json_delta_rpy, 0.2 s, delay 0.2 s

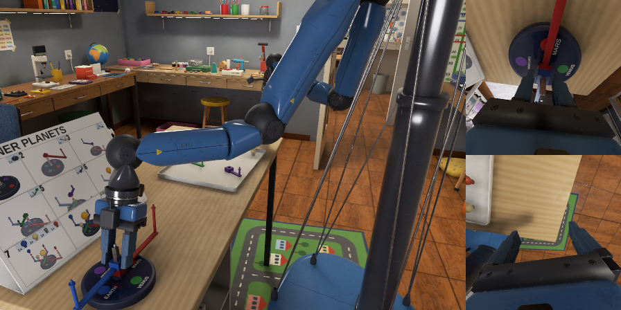R 476 -298 139, 16 -3 -99, 56 -82 12, 94. L 375 681 62, -6 29 -95, -98 -19 0, 36. Base. Camera -106 1075 535, 44 -81 -38, -88 -48 2

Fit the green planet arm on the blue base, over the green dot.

{"left": {"position": {"x": 6.8, "y": -13.2, "z": 21.6}, "rotation": {"roll": -0.4, "pitch": 0.2, "yaw": -1.5}}}
